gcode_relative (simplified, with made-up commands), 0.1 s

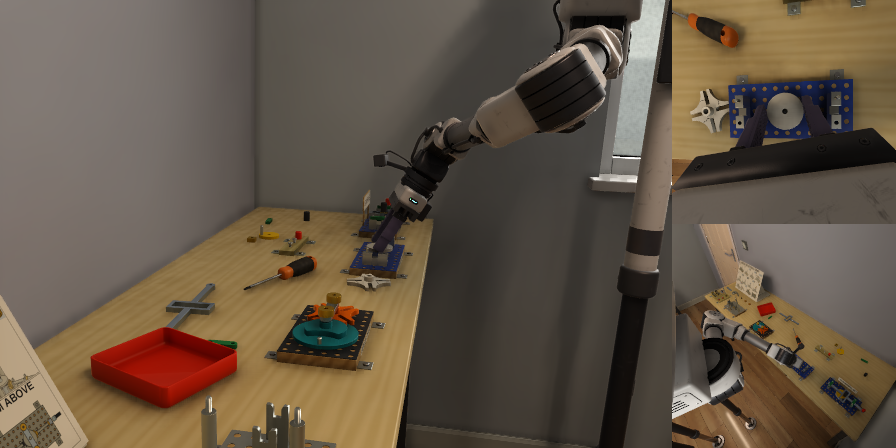R 571 150 43, 45 24 -86, 46 -89 -1, 49. Base. Camera 108 1233 350, 45 -87 -23, -89 -46 3

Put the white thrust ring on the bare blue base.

G91 G1 X-0.1 Y-0.1 Z-0.5 A0.0 B0.0 C0.0 S38.8
